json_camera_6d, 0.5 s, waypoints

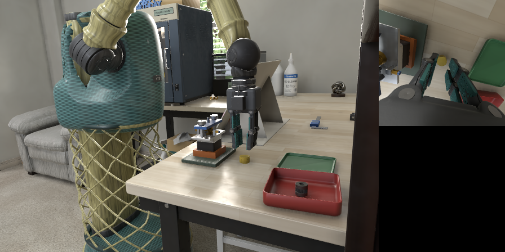R 153 41 791, 6 97 23, 85 7 -52, 28. Camera 1054, -6 -97 -23
{"arm": {"position": [0.153, 0.041, 0.791], "rotation": [0.518, -0.225, 0.825, 0.853, 0.070, -0.516], "gripper": 0.028}}

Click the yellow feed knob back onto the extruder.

{"arm": {"position": [0.152, 0.046, 0.792], "rotation": [0.514, -0.226, 0.828, 0.856, 0.068, -0.512], "gripper": 0.028}}
